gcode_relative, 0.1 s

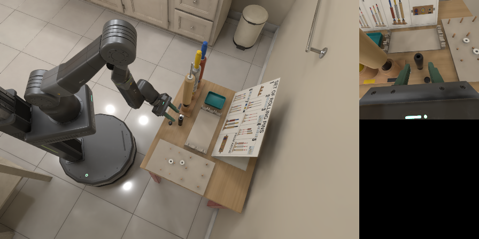R 573 -117 90, 59 -44 -67, -60 -80 0, 44. Base. Camera 454 -541 1092, 13 36 -92, 97 -24 4

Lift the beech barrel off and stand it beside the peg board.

G91 G1 X-3.1 Y7.8 Z15.8 A0.0 B0.0 C0.0 S66.0
